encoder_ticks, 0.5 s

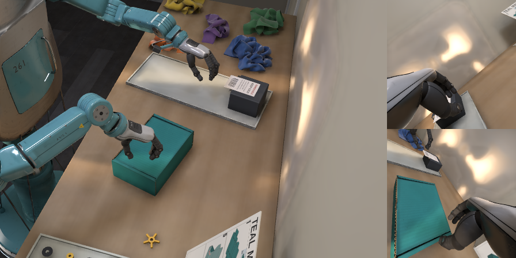R joints 67 37 -64 105 49 -71 34, 533 -120 1000, 1 0 -100, 89 45 1, 43, tips 15 18 125, 21 76 125, 4 76 125. L joints 34 43 -26 103 29 -48 33, 607 271 1008, 43 -17 -89, -90 4 -44, 26, tips 15 -26 125, 21 -67 126, 4 -67 125. Torso joints 355. Base. Camera 838 -803 1883, -16 68 -72, 95 30 7
2811,2474,1314,3238,2609,1241,2437,43,15,18,125,21,76,125,4,76,125,2433,2536,1749,3219,2373,1503,2428,26,15,-26,125,21,-67,126,4,-67,125,355,0,0,2048

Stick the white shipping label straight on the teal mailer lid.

2835,2502,1313,3173,2722,1305,2277,40,15,20,124,21,74,126,4,75,125,2354,2594,1798,3111,2349,1771,2345,26,15,-26,125,21,-67,126,4,-67,125,356,0,0,2048
